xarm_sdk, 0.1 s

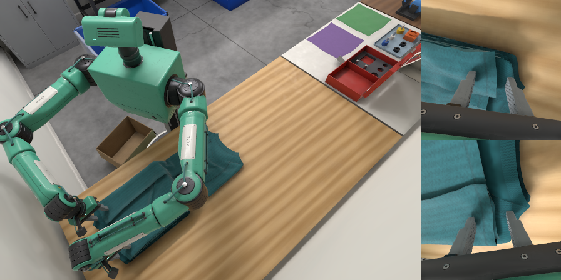R 590 23 898, -20 11 -97, 85 -48 -23, 46. L 681 187 901, -21 12 -97, 84 -49 -24, 46. Base. Camera 651 604 1900, -46 -24 -86, -36 93 -7
right.set_servo_cartesian([589.8, 22.6, 898.1, -166.5, 0.1, 60.7])
right.set_gripper_position(357)
left.set_servo_cartesian([681.2, 186.5, 901.4, -166.0, 0.1, 59.9])
left.set_gripper_position(355)
base.move(0.0, 0.0, 0.0)

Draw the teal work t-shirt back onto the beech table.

right.set_servo_cartesian([589.9, 22.6, 896.4, -166.6, 0.0, 60.7])
left.set_servo_cartesian([680.6, 186.1, 899.3, -165.9, 0.1, 59.9])
base.move(0.0, -0.1, 0.0)
